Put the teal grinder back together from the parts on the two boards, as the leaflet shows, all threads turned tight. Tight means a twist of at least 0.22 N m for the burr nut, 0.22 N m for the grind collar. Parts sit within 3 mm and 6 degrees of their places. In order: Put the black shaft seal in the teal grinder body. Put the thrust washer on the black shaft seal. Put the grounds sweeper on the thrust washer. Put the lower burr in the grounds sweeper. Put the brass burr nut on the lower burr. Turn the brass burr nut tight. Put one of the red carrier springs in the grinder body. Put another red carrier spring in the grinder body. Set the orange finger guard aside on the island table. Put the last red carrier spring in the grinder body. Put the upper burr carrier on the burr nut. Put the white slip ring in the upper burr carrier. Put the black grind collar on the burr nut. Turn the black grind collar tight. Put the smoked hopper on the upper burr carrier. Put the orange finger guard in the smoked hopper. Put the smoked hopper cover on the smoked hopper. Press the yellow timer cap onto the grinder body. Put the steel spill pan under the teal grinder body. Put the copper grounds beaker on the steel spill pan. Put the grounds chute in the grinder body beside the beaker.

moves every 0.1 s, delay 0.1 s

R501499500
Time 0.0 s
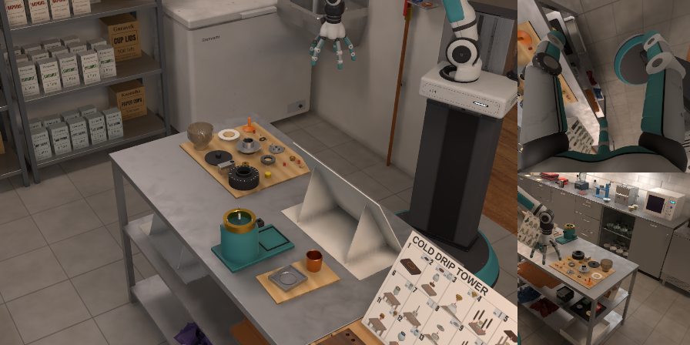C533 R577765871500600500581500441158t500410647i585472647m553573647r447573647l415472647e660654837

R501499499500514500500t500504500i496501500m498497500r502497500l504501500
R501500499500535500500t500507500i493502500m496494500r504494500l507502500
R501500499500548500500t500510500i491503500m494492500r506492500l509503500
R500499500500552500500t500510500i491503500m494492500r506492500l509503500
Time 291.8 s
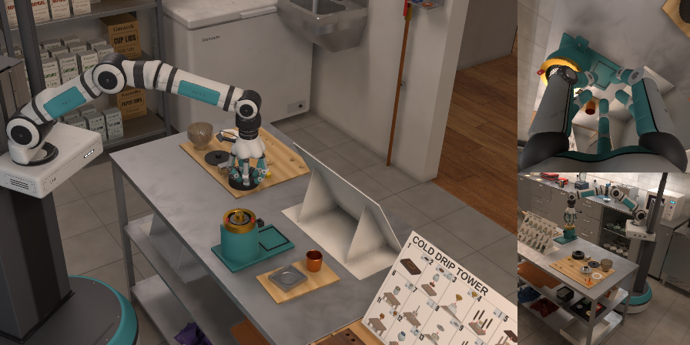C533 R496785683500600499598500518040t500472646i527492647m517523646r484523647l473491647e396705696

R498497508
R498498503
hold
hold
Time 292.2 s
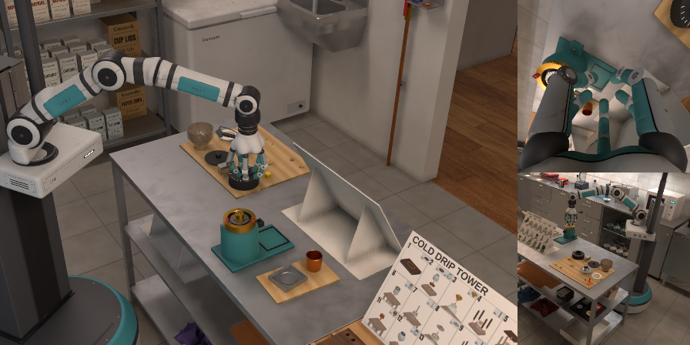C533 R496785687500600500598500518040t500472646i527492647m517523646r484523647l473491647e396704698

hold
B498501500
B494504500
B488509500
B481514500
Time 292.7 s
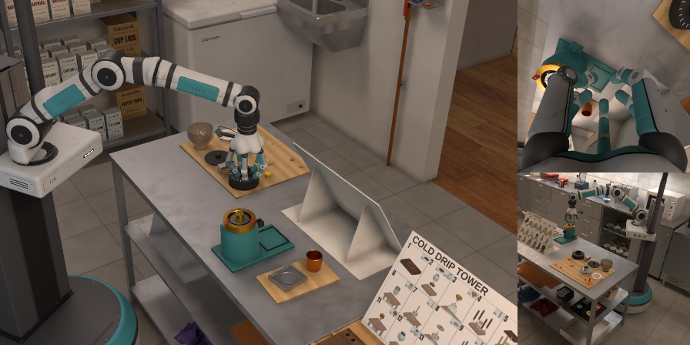C533 R495785688500600500598500518040t500472646i527492647m517523646r484523647l473491647e395704699

R498498501 B475518500
B470521500
B465525500
B460528500
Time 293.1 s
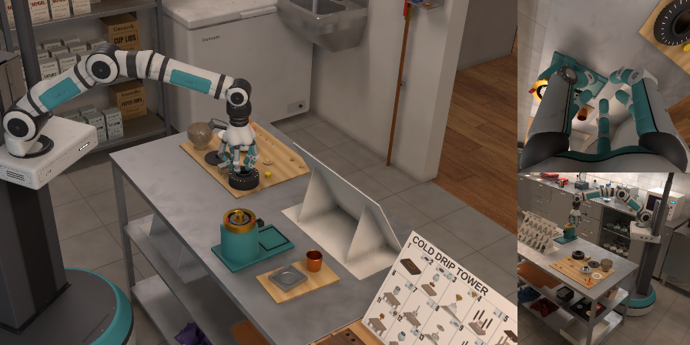C533 R488784701500600500598500518040t500472646i527492647m517523646r484523647l473491647e389703710

B457531500
B454533501
B451535501
B449536500
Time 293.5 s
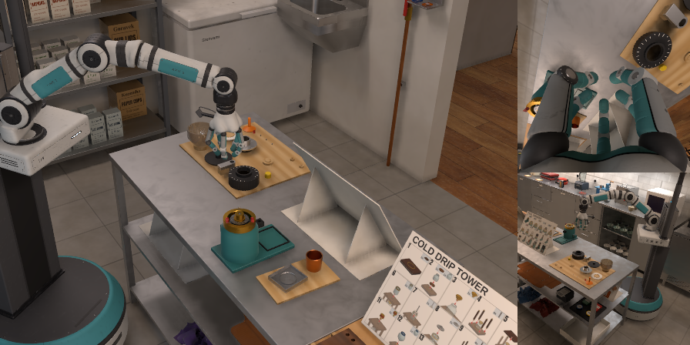C533 R476785722500600500598500518040t500472646i527492647m517523646r484523647l473491647e378703730

B449537500
B449537500
B449536500
B450535500
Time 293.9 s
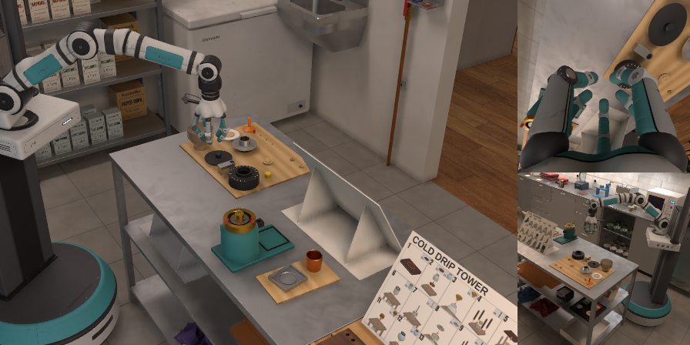C533 R463785746500600500598500518040t500472646i527492647m517523646r484523647l473491647e364704754

B452534500
B455532500
B459529501
B464526501
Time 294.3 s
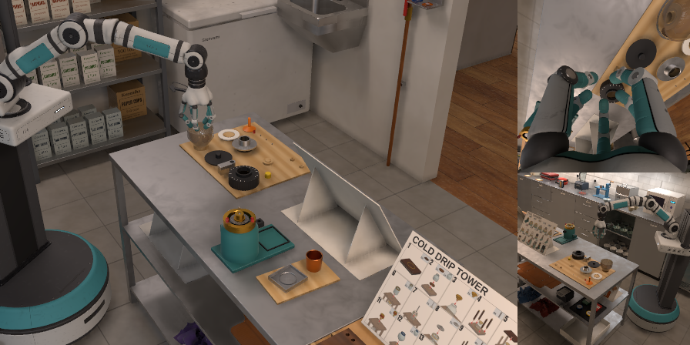C533 R450784768500600500598500518040t500472646i527492647m517523646r484523647l473491647e351704777

B468522500
B473519500
B479515500
B485511500
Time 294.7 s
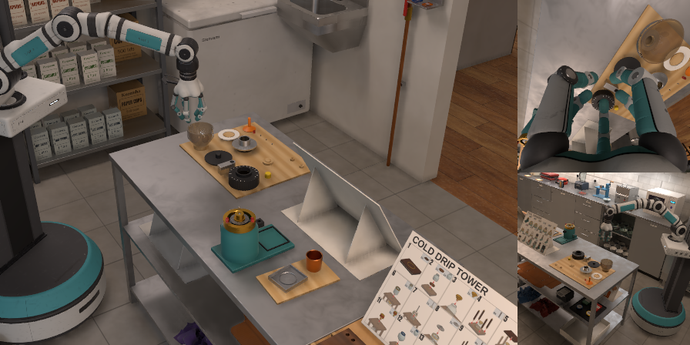C533 R442784783500600500598500518040t500472646i527492647m517523646r484523647l473491647e343704792

B491506500
B497503500
B502507500
B504517500
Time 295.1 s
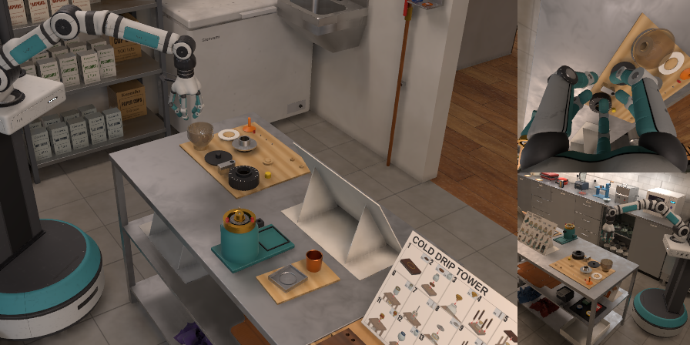C533 R440784786500600500598500518040t500472646i527492647m517523646r484523647l473491647e340704797

B505528500
B507537500
B508545501
B509553501
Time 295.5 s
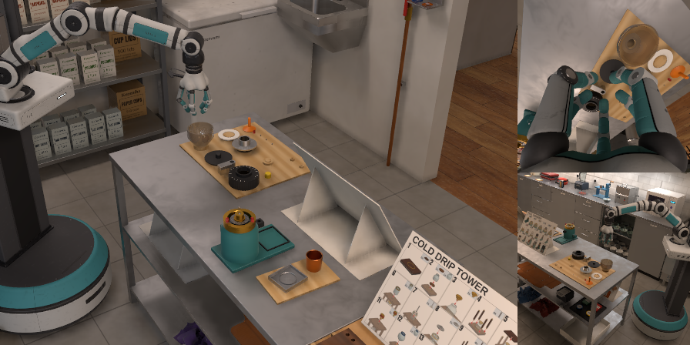C533 R448784797500600500598500518040t500472646i527492647m517523646r484523647l473491647e347704806

B511559500
B512563500
B512565501
B512565501
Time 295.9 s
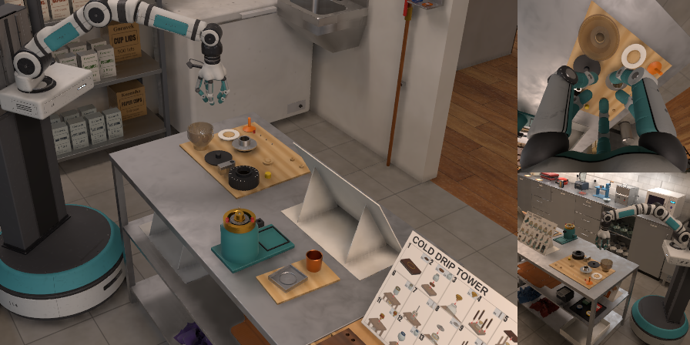C533 R464785819500600500598500518040t500472646i527492647m517523646r484523647l473491647e362704827

B511564501
B511561500
B510557500
B509551501
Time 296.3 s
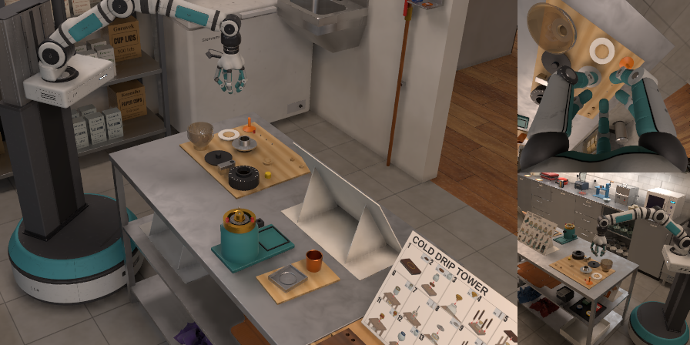C533 R480784843500600500598500518040t500472646i527492647m517523646r484523647l473491647e378704851

B508543501
B506534500
B504524500
B503514500
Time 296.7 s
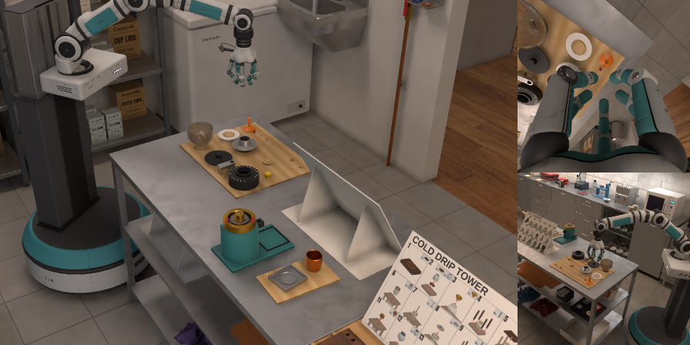C533 R490785858500600500598500519040t500472646i527492647m517523646r484523647l473491647e389703867

hold
hold
hold
hold
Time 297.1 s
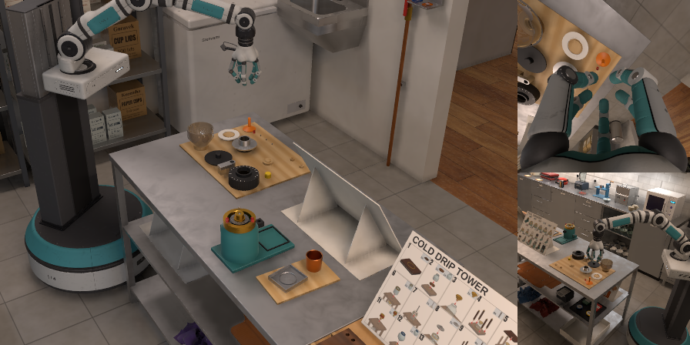C533 R491784859500600500598500519040t500472646i527492647m517523646r484523647l473491647e391703870

hold
hold
hold
R499505499
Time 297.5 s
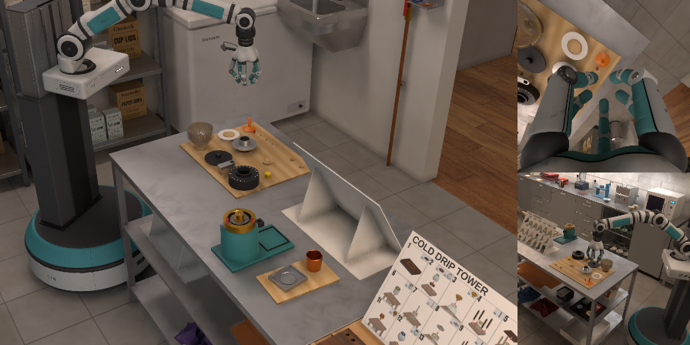C533 R492785859500600500598500519040t500472646i527492647m517523646r484523647l473491647e391704870

R500513498
R502525497
R503536496
R504545495
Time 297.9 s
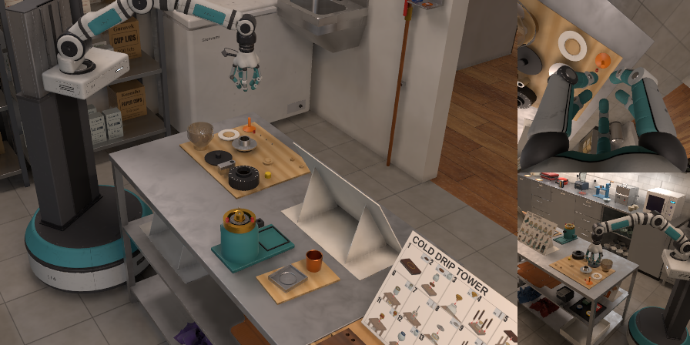C533 R493793859500600500598500519040t500472646i527492647m517523646r484523647l473491647e393706869

R505548494
R504543495
R502533497
R500521499
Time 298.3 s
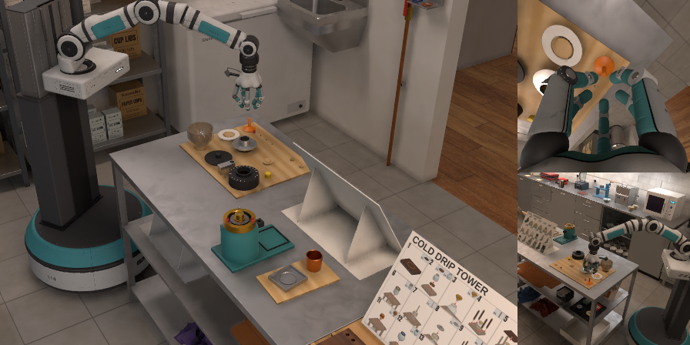C533 R495813857500600500598500519040t500472646i527492647m517523646r484523647l473491647e398716868

R499513500
R499505500
hold
hold
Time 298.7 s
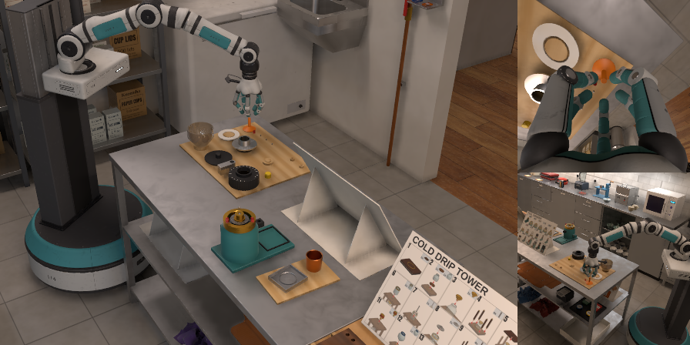C533 R495818857500600500598500519040t500472646i527492647m517523646r484523647l473491647e400719868

hold
R498507500t500503500i496501500m498498500r502497500l503501500
R498515500t500504500i495501500m497496500r503495500l505502500
R498518500t500504500i495501500
R499515499t500504500i496501500m497496500r503496500l505502500
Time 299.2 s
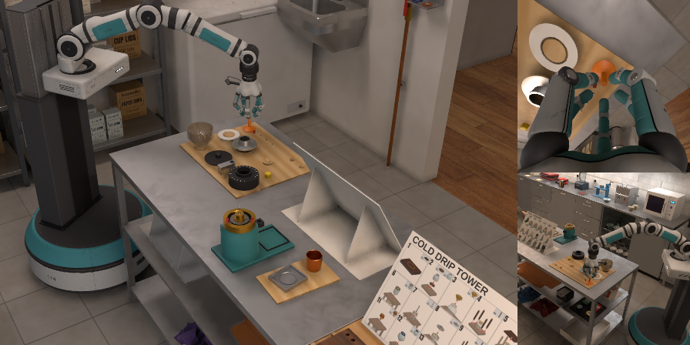C533 R495822857500600500598500519036t500474646i524492647m516522646r485521647l475492647e401721868

R499511499t500501500i497501499m499498499r502497499l503501499
R499508499t500505498i492503496m496494497r505493496l507502496
R498503500t500502500i499501500m499499500r500499500l501500500
Rt500503499i496501498m498497499r503496498l504501499
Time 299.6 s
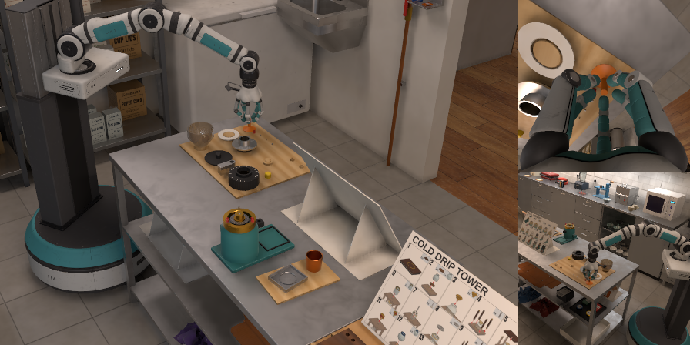C533 R495827856500600500598500519026t500478646i519494646m513517645r488516646l481494646e402724867

R499498500t500505498i493502497m495494497r505494497l508502497
Rt500501501i500500501m500500501r500501501l500500501
Rt500502501i500500502m500499502r500500502l501500502
Rt500501502i501500503m500500503r499500503
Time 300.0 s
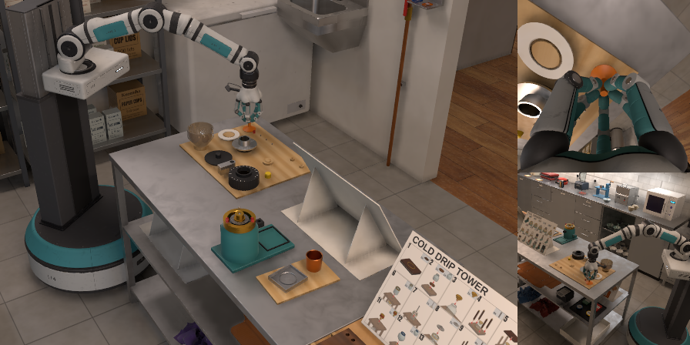C533 R495828857500600500598500519015t500483645i514495644m509513644r492511644l486495644e402724868

Rt500503501i498501501m498498501r501498501l503501501
Rt500504500i496501500m497496500r503496500l504502500
Rt500505500i495501500m497496500r503496500l505502500
Rt500505500i495501500m497496500r503496500l505502500
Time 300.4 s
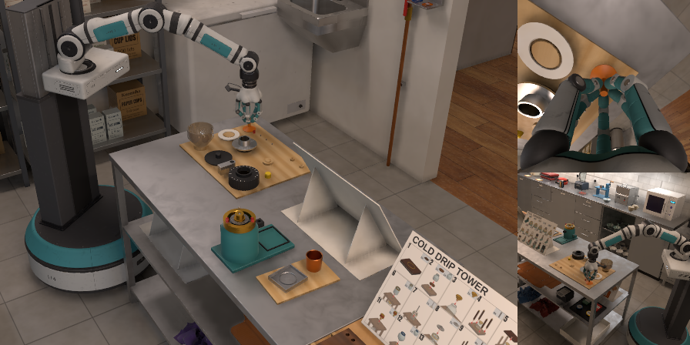C533 R495828857500600500598500519014t500485647i514495646m509513647r492511647l486495647e402724868

Rt500505500i497501500m497495500l505502500
Rt500502499i498501499m499498499r502498499l503501499
Rt500505497i492503495m495493495r505492495l508503495
Rt500509494i486504492m492489491r509488491l514504491
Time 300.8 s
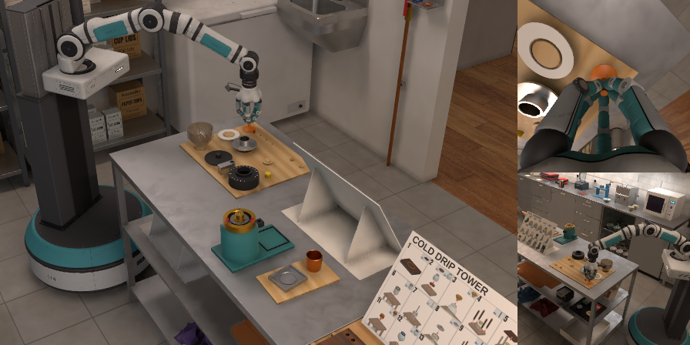C533 R495827857500600500598500519009t500488648i513496648m508510648r493510648l488496648e402724868

Rt500511493i484505490m490486489r510486489l516505489
Rm490487490
hold
Rm490488491
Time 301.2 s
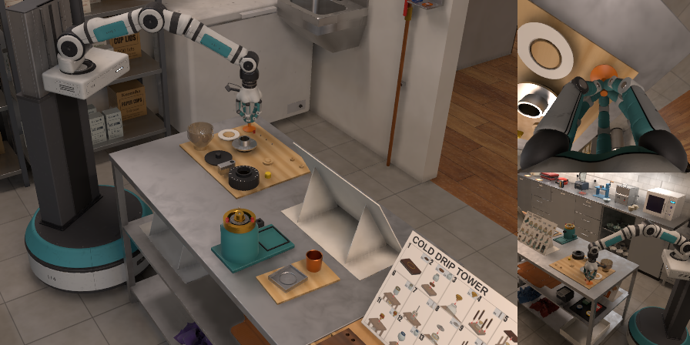C533 R495828857500600500598500519007t500488646i511496647m507509647r494509647l490497647e402724868

hold
hold
R498494500
R498489500
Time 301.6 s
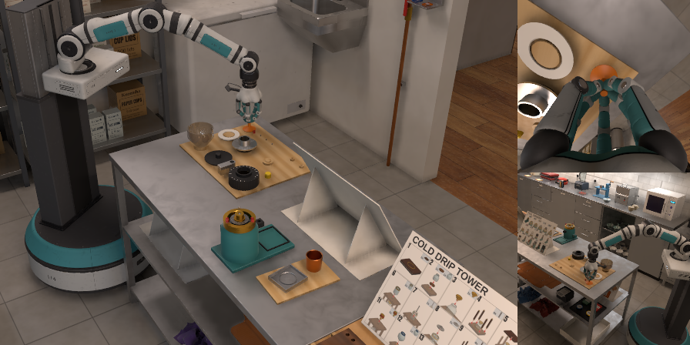C533 R495827857500600500598500519006t500489646i511496647m507509647r495509647l490497646e402724868

R498485499i485506490r507486490
R496484499
R486484500
R473484501
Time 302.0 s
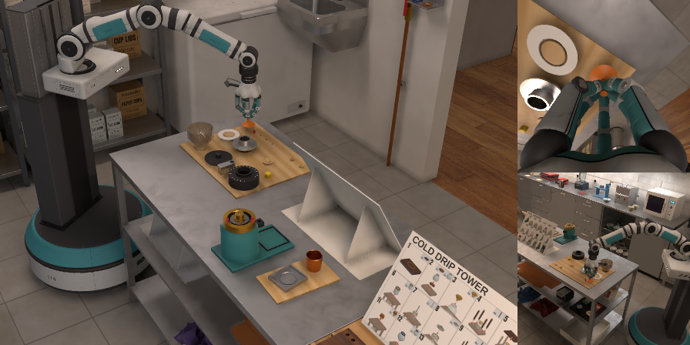C533 R494822857500600500598500519006t500489646i511496646m507509647r494509646l490497647e400720868

R458486500
R447489497
R440492493
R436494489
